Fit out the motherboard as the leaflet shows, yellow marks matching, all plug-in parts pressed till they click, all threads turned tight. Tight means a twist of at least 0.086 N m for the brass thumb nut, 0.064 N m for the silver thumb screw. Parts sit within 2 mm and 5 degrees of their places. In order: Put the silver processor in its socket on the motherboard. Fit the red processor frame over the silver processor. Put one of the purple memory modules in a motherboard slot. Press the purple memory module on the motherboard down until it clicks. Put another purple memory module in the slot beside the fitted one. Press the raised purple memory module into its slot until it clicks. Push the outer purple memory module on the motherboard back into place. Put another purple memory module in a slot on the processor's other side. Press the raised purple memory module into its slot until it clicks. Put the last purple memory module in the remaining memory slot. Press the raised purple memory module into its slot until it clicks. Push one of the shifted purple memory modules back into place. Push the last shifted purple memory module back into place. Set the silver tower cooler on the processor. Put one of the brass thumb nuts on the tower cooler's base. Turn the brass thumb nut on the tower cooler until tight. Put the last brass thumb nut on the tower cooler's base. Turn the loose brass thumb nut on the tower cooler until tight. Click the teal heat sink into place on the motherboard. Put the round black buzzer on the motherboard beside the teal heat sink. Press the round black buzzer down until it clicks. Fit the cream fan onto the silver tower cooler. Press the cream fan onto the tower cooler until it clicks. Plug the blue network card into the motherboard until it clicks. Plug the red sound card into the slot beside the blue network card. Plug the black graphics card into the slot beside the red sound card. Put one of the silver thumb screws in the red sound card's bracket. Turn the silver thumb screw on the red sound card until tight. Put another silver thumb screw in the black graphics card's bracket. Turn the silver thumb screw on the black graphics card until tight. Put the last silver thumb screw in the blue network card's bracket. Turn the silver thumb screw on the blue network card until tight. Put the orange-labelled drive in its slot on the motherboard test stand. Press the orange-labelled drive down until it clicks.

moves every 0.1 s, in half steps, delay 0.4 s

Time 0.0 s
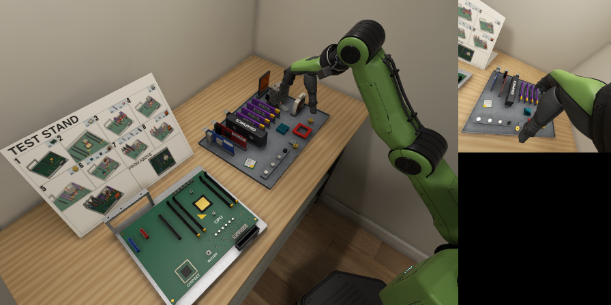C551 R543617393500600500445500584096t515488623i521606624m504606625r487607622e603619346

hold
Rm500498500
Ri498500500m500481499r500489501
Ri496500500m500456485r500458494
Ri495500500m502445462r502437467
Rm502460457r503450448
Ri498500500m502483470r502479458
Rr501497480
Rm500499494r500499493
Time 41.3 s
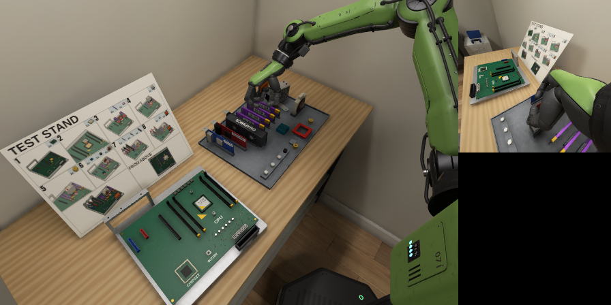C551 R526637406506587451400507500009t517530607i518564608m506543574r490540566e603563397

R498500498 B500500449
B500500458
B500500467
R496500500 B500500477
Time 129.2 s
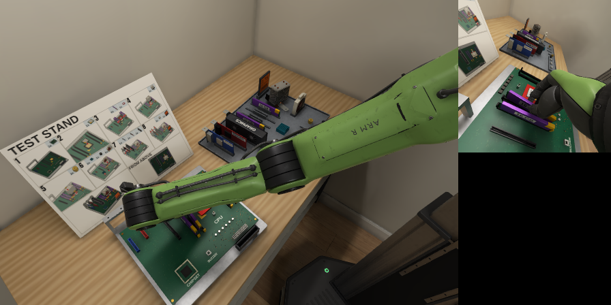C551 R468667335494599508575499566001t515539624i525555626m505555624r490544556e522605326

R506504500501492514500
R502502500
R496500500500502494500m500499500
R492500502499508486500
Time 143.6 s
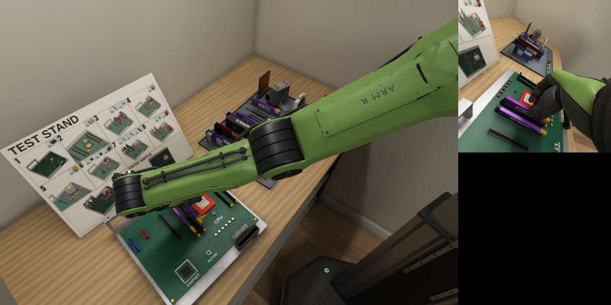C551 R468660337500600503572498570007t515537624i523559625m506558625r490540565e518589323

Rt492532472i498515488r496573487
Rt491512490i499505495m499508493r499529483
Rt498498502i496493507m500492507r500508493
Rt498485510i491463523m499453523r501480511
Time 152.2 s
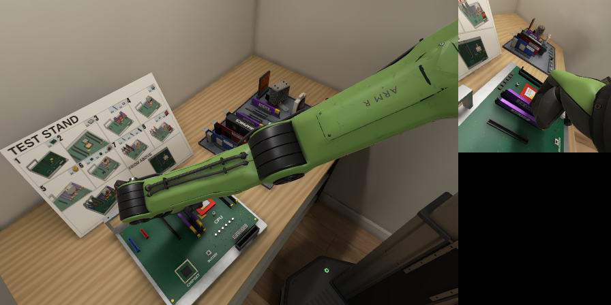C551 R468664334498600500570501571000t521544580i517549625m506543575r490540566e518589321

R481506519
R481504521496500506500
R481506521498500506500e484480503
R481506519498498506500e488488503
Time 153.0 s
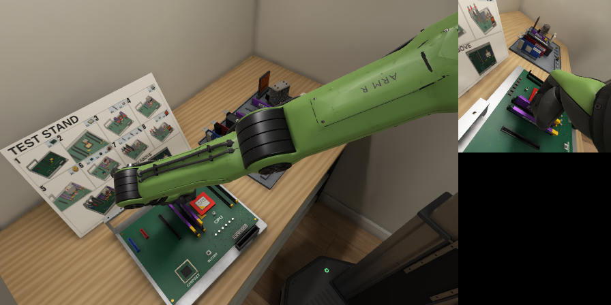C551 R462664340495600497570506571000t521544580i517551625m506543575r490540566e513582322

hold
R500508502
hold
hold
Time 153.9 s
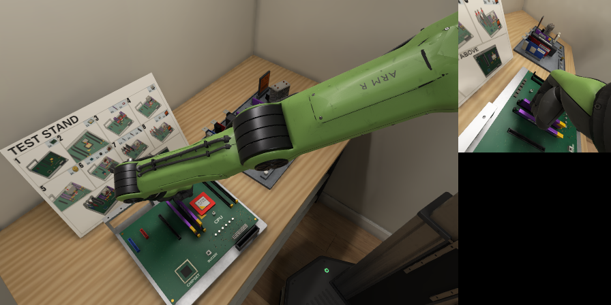C551 R460665342491600495569509572000t521544580i517549625m506543575r490540566e511580322

hold
hold
Ri498510502
hold
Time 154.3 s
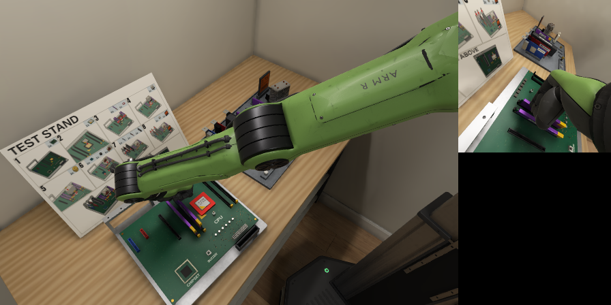C551 R460665342491599495569510572000t521544580i517548625m506543575r490540566e511580322

Ri498511502
R500508500
R498506500
R498504500i498511502
R498504500500502500500
R500502500
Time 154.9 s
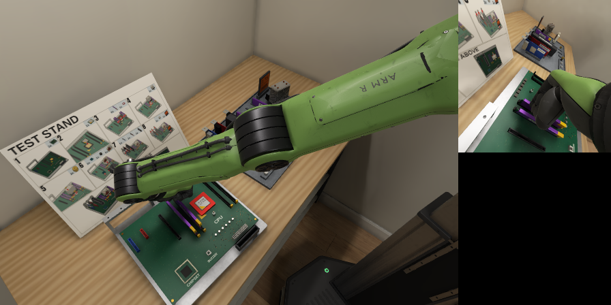C551 R460665342491600496569509572000t521544580i517548625m506543575r490540566e511581323

R500500500i499508501
R500498498500502498500i499506501
R500494498500506498500
R500490498500510498500i500501500
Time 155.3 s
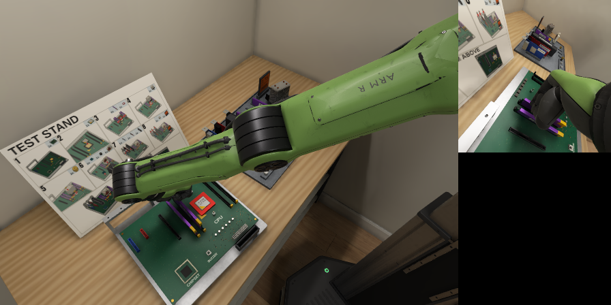C551 R459664342491600496569509571000t521544580i517552626m506543575r490540566e511581322

R502480494502518498500i501496499
R509470488502528496500i501495499
R507474488502522496500
R504488494500510498500i500499500
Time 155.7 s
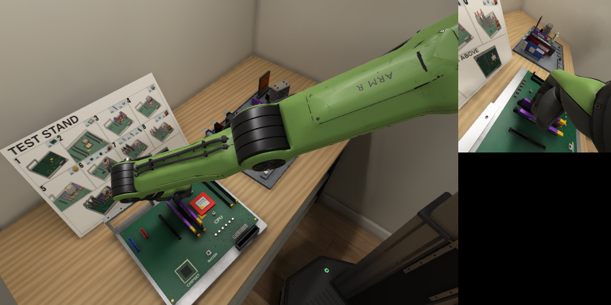C551 R459664342492600496571509570000t521544580i516554626m506543575r490540566e510580322

hold
hold
hold
hold
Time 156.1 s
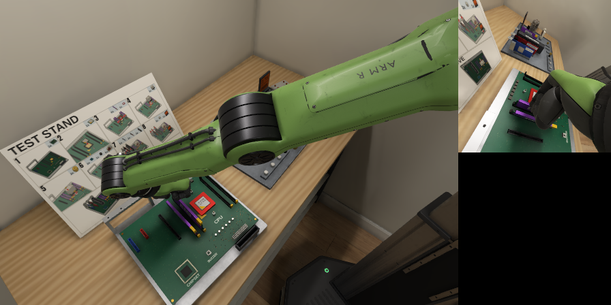C551 R460659340494600498581506558000t521544580i517549625m506543575r490540566e505573320

Ri500502501
Rt500500511i499513503m500500506
Rt498488533i500528505m499504525
Rt495462542i502546501m499535545
Rt495450530i505540498m499559541
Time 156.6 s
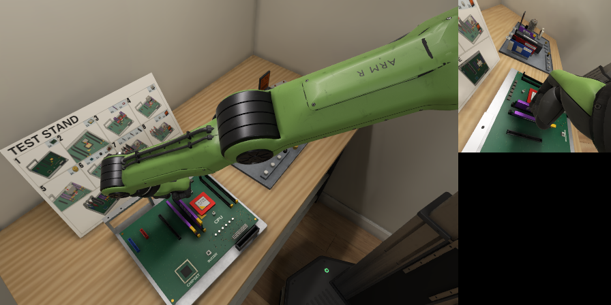C551 R460659340494600498582506557000t521544580i517547624m506543575r490540566e505572319

Rt497458510i506530495m501548523
Rt499477498m502528503
Rm501512499
hold
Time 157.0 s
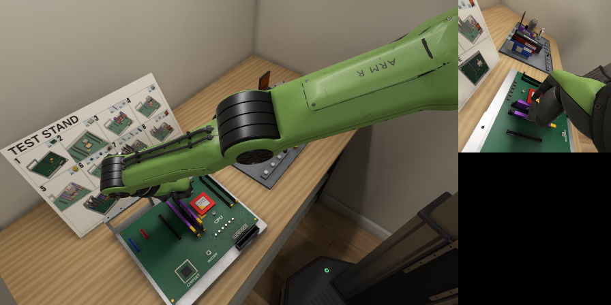C551 R460659340494600498582506557017t519532613i517576629m505550604r490540566e505572319

hold
R500496500
R500484500e502486500
R500472500e502472500
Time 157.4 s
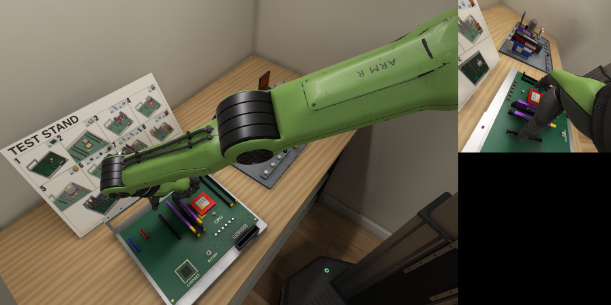C551 R460659340494600498582506557096t516489623i523606624m506602625r490540566e505572319

R502470498e500468500
R504482498e500482500
hold
R500500500
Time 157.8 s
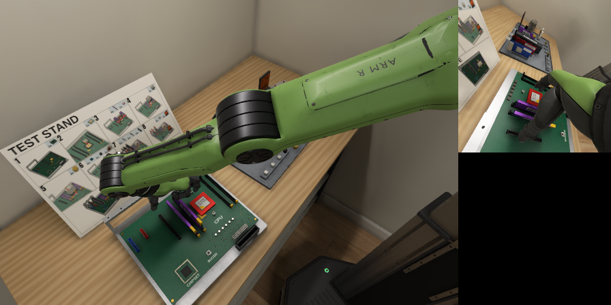C551 R460658340494600498582506557096t515488623i523606624m506606625r490540566e505571319

hold
hold
hold
hold
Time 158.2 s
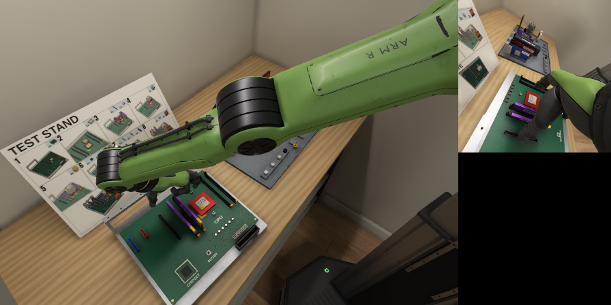C551 R461653340494600498582506557096t515488623i523606624m506606625r490540566e505566319

R512516493498492496500t500510502i501496501m500495500
R525534485498484492500t500518502i501488501m500487500
R533544482496480490500i500487501m500487500
R533538484496482490500t500512500i500488500m500488500
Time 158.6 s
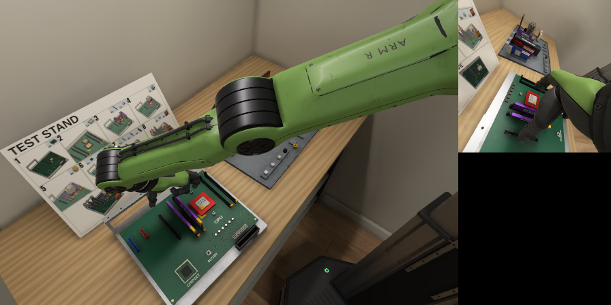C551 R460653340494600498582506557096t515488623i523606624m506606625r490540566e505566319

R521524489498488494500t499511500i500489500m500488500
R508508496t499514500i500489500m500488500
Rt500513500i500489500m500488500
R500500500t500510500i500489500m500488500
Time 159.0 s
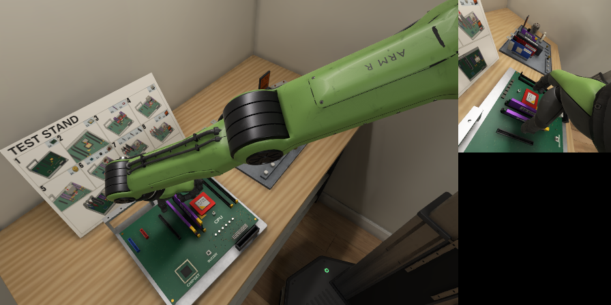C551 R464658338498600497577504563081t515501625i524597626m506597625r490540566e508572319

Rt500509500i500488500m500488500
Rt500509500i500487500m500488500
Ri500490500
Rt501506498i500497499m500497499
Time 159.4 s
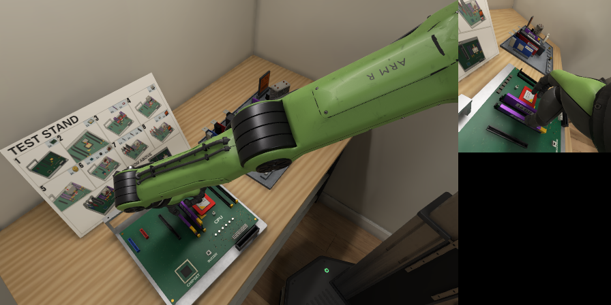C551 R468662336502600496573502569047t515518625i524581626m506580625r490540566e511576318

Rt501513496i499494498m500494498r500500497
Rt500501500i500498500m500499500r500501500
Rt500505499i499495499m500497499r500500499
Rt501511496i499492498m500494498r500501498
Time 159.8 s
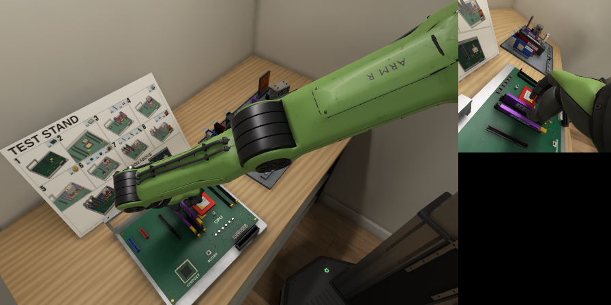C551 R468662336502600496573502569022t515528625i524565626m506565625r490540566e511576318

Rt500499500i500501500m500500501r500500501
R500500500t499494503i501503502
R500502500t500496502i501502501m500501501
R500504500t500496502i501501501m500500501
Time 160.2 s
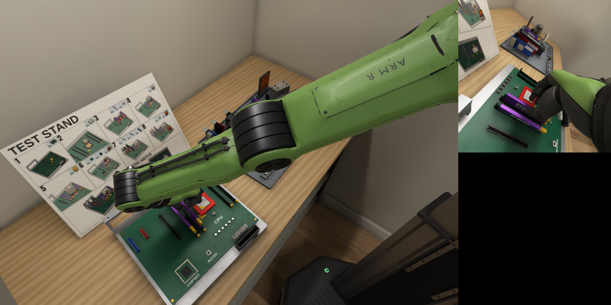C551 R468662336502600496573502569012t515535623i523561625m506562624r490540565e511576318

R500506500e496504500
R500508498i500501500e498508500
R500508500t500499500e498510500
R500508500e498508500
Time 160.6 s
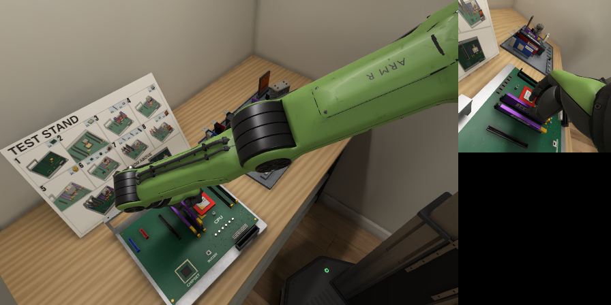C551 R468662336502600495573502569011t515535624i524561625m506561625r490540566e511576318

R500508500e498508500
R500508500e498508500
R500508500e498508500
R500508500e500508500
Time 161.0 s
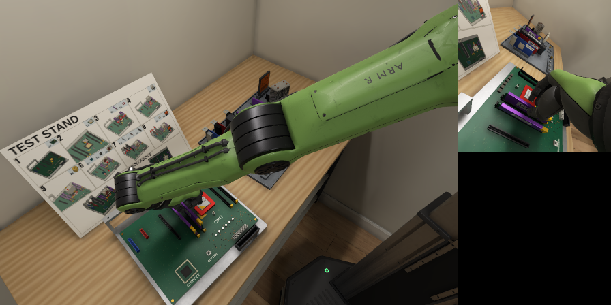C551 R468664336502600495573502569013t515533625i524561625m506561626r490540566e511577318

R500508500e500508500
R500506500e498506500
hold
R500502500
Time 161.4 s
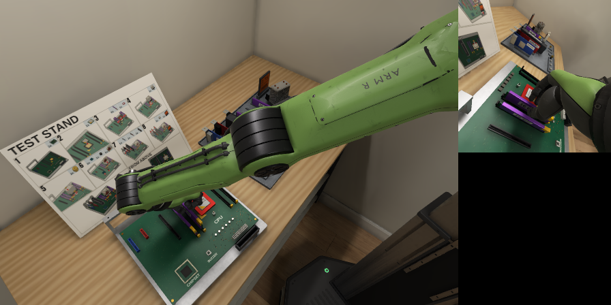C551 R468666336502600495573502569013t515533624i524561625m506561626r490540566e511579318

hold
hold
hold
Rt500505500i500496500m500494499
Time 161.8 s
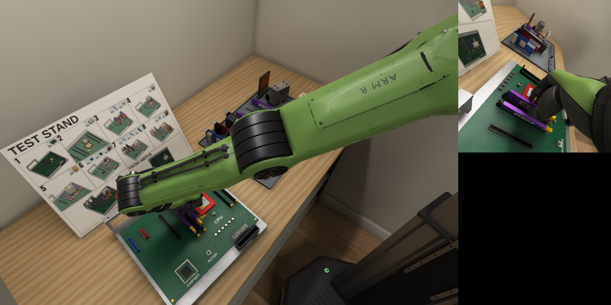C551 R468667336502600495573502569013t515533624i524561625m506561626r490540566e511580318

hold
Rt500505500i500496500m500495500
Rt500501500i500496500m501500500
Rt500499500i500496500m500501500
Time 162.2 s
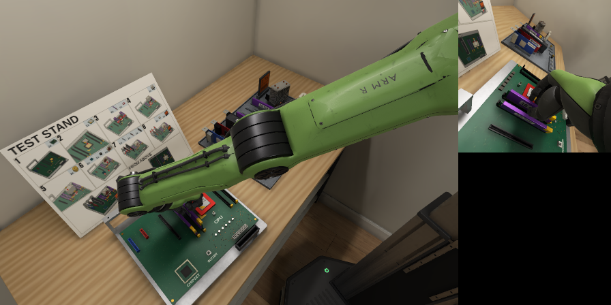C551 R468667336502600495573502569013t515533624i524561625m506561626r490540566e511580318

Ri500495500
Rt500510497i499497499m499495498
R500500498t501519493i498494497m500491496r500500497
Rt503525490i497491495m499489495
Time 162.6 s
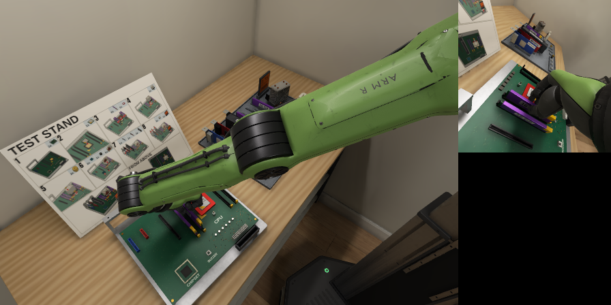C551 R468667336502600495573502569005t515536625i524557625m506556626r490540566e511580318

Rr500500497
Rt502522491i498490496r500500497
hold
Rr500500497
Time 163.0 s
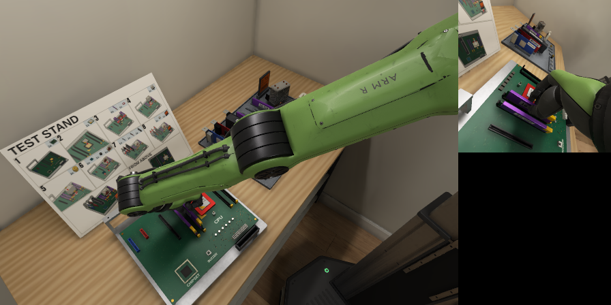C551 R468667336502600495573502569003t515538624i524555626m506555625r490540565e511580318

hold
Rr500501497
hold
hold
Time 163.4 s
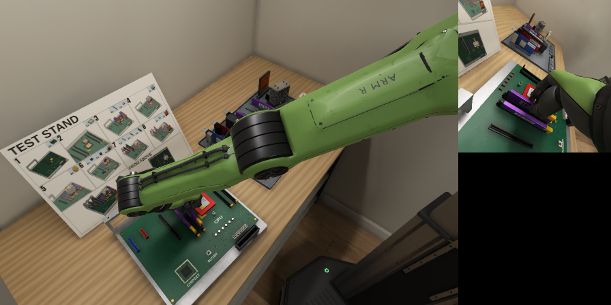C551 R468667336502600495573502569002t515539624i524555625m505555625r490541561e511580318

R500498498502500500500r500501498
R500496498506500502500
R502496498506500504500
R502496496506498504500
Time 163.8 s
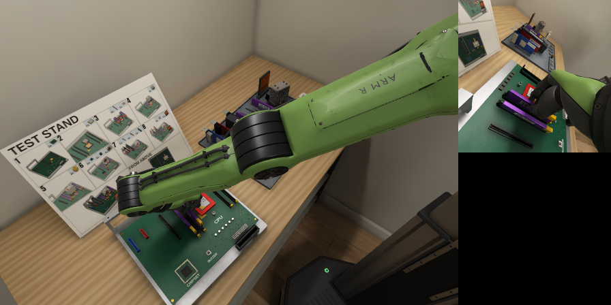C551 R468667336502600495573502569002t515539624i524555625m505555625r490541557e511580318

R502496496504498504500
R500496498502498502500
R500498498500498500500
hold
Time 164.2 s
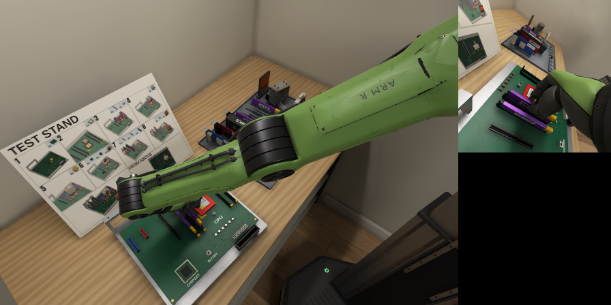C551 R468667336500600499572501569002t515539624i524556625m505555625r490542556e514584320

hold
R500500500502500502500
R500500500502498502500
R502500500502496502500
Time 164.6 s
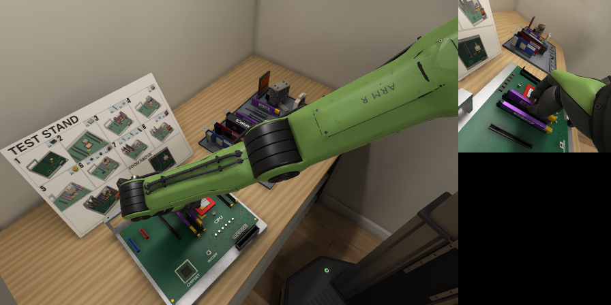C551 R468667336499600500571501570002t515539624i524556625m505555625r490542556e517587321

R502500500500496502500
hold
R500500500500498500500t502521491i498489495r500501500
hold
hold
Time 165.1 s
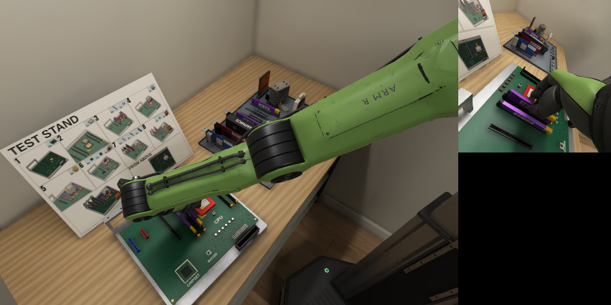C551 R468667336497600500570502571002t515539624i524556625m505555625r490542556e518589322

R500498500
hold
R500496500
R500492500
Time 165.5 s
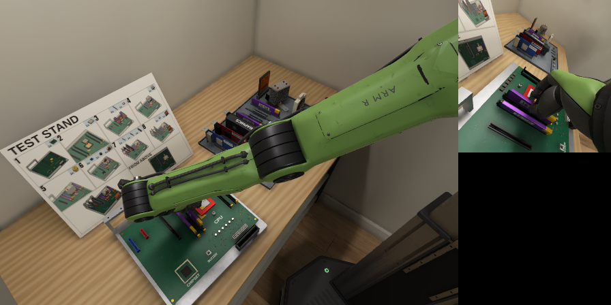C551 R468667336497600500569502572001t515539624i524556625m505555625r490543556e519589322

R500490500e500490500
R500488500e498486500
R502490500e500488500
R502492500e500492500
R500492500e500492500
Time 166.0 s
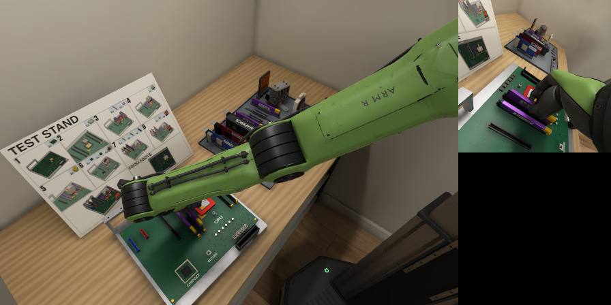C551 R468666336497600500569502572001t515539624i524556625m505555625r490543556e519590322

R500494500e500494500
R500496500
hold
R500498500
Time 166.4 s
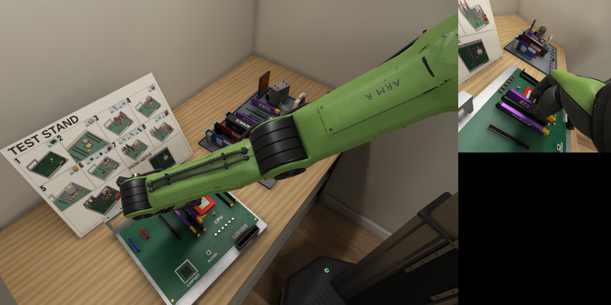C551 R468664336497600500569502572001t515539624i524555625m505555625r490543556e519587322

hold
hold
R500500500498500496500
R500502500496498494500t501520492m500489495
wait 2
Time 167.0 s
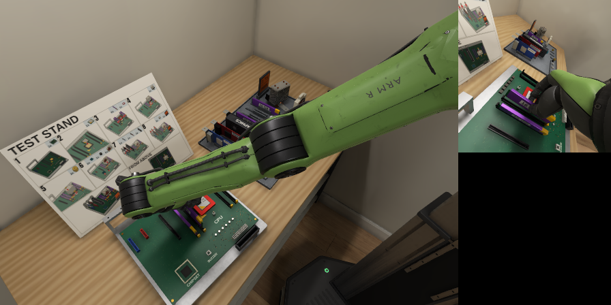C551 R468663336497600500569502572001t515539624i524555625m505555625r490543556e519586323

hold
R502500500
R502504500498500500500
hold
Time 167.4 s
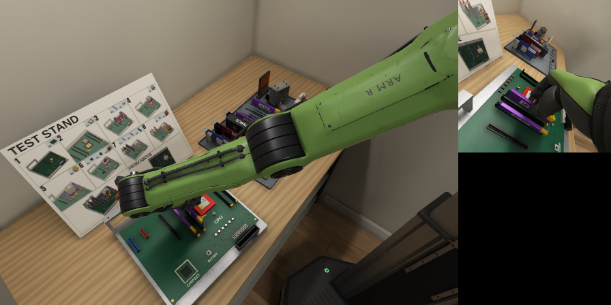C551 R468664336500600498569501573001t515539624i524555625m505555625r490543556e517585322

hold
R500500500500500500500
hold
hold
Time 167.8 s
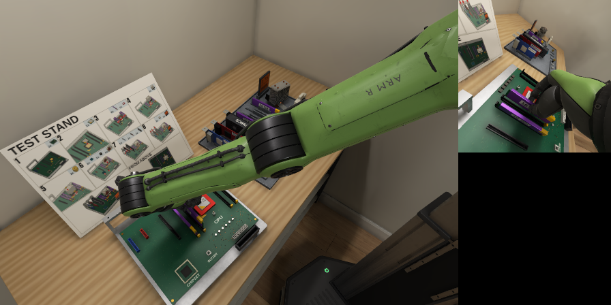C551 R468664336500600498569501573001t515538624i524555625m505555625r490543556e517584321

hold
R500502500
R500504500
R500506498e500508500
R500508498e500512500
R500508500i497489496m501489494e500512500
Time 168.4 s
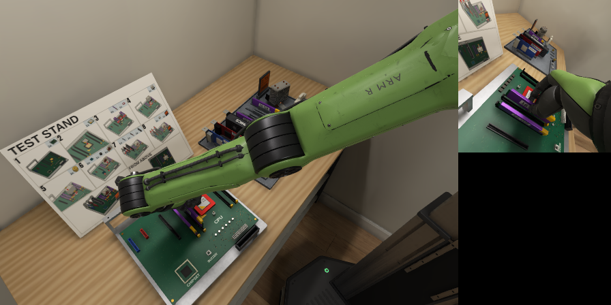C551 R468664336500600498569502573001t515538624i524555625m505555625r490543556e517584321

R500506500e500508500
R500506500e500506500
R500506500e500504500
R498500500
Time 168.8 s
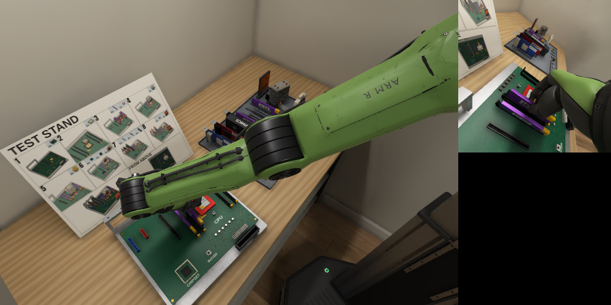C551 R468666336500600498569502573001t515538624i524555625m505555625r490543556e517585321

hold
hold
hold
hold
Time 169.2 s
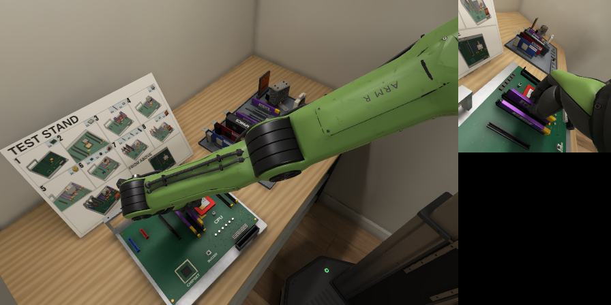C551 R468666336500600498569501573001t515538624i523555625m508554625r490543556e517587321

R500502502498500498500
hold
R500504504498500498500
R500506504
R500506502498500500500
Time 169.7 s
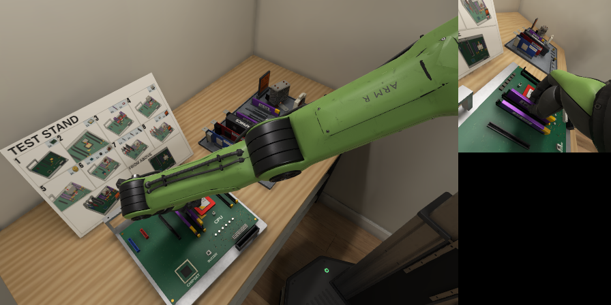C551 R468666336500600498569501573001t515538624i523555625m508554625r490543556e517587321

hold
hold
hold
R502502500498500498500
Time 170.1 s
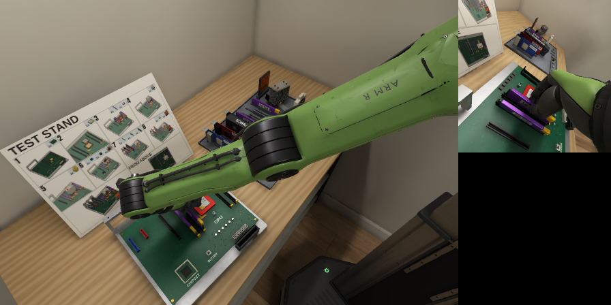C551 R468666336502600497569501573001t515538624i523555625m508554625r490543556e515585321

hold
hold
hold
hold
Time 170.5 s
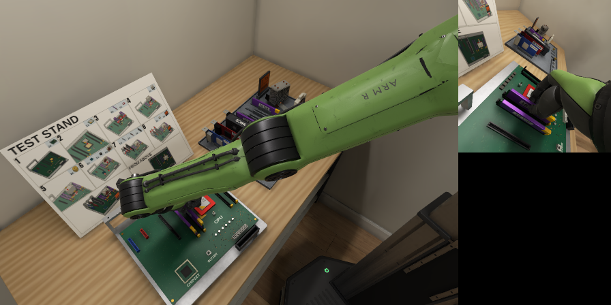C551 R468667336502600496569501573001t515538624i523555625m508554625r490543556e515585320

hold
hold
R502502500
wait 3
R500502500
R502508500
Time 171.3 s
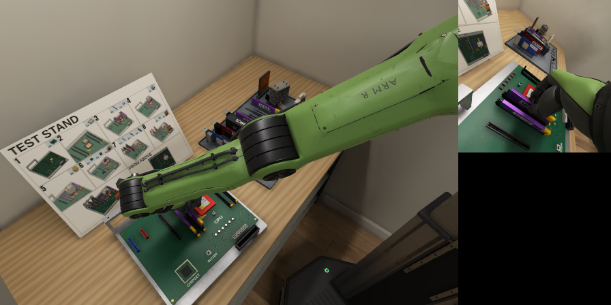C551 R468667336503600496569501573001t515538624i523555625m508554625r490543556e514584320

R502510500e500510500
Rt502521492i498491496m497489494
R502508498
hold
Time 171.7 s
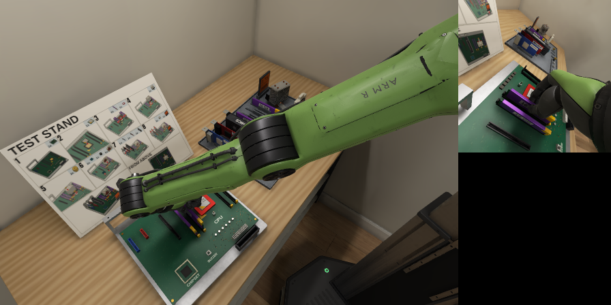C551 R468667336502600495569502573001t515538624i523555625m508554625r490543556e514584320

hold
hold
R502506498
R502506500500500500500
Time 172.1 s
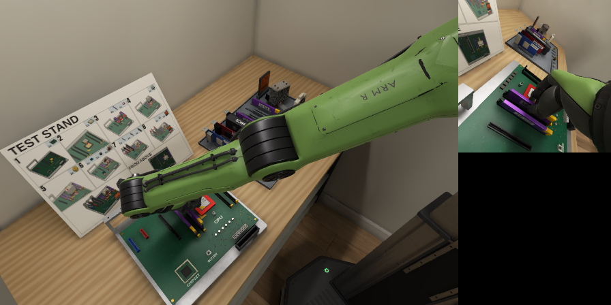C551 R468668337502600495569502573001t515538624i523555625m505554625r490543556e514585320

hold
R502506500
hold
R500506500
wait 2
R502508500
R502512500e500508500
R502516500e500510500
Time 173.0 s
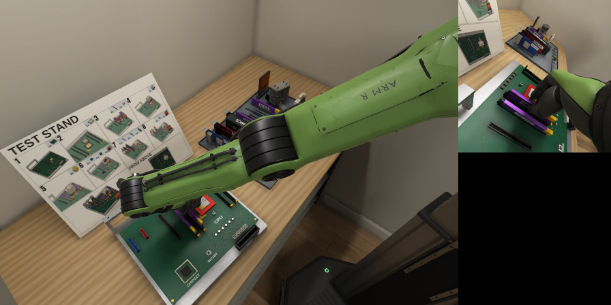C551 R468668337502600495569502573001t515538624i523555625m505554625r490543556e514584320

Re500508498
hold
Rt503522491m501491496
hold
hold
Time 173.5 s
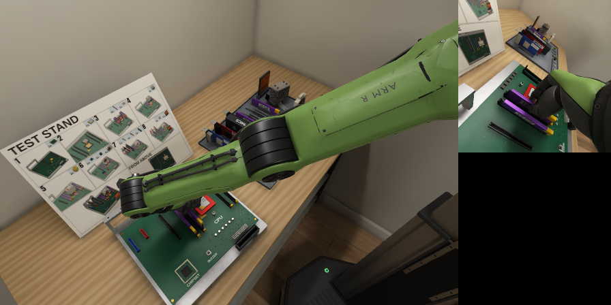C551 R468668337502600495569502573001t514538624i522555625m505554624r490543556e513585320

R502514502500500500500t504526488i498488495m499488494
Rt506537480i497482492m498483491
Rt506538478i497481491m498482490
hold
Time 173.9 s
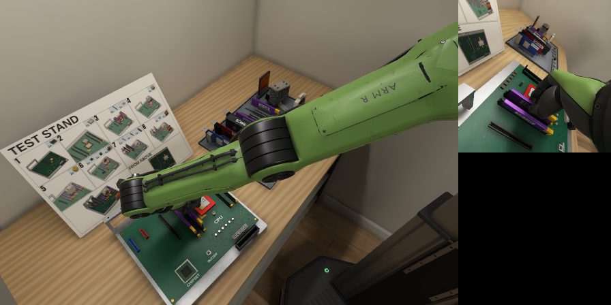C551 R468668336502600495569502573001t515539624i523555625m507555624r490543556e513585320

hold
hold
R500520504e500508500
R500522504e500512500
hold
